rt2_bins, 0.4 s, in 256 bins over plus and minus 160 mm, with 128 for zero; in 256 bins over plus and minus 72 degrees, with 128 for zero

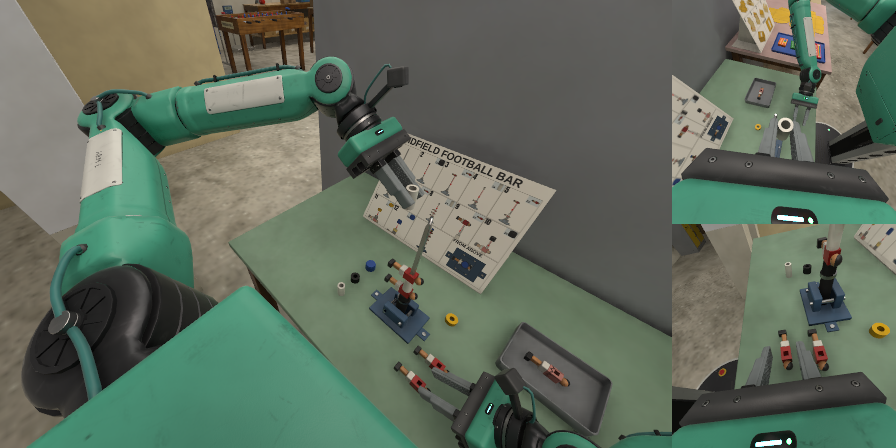R 340 16 61, 7 81 -59, 100 -8 1, 36. L 438 186 357, -2 -81 -59, -100 3 0, 19. Base. Camera 116 56 608, 54 48 -69, 66 -75 0

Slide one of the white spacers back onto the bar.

0 128 130 123 128 128 128 172 130 122 128 128 128 128 221 128 128 128
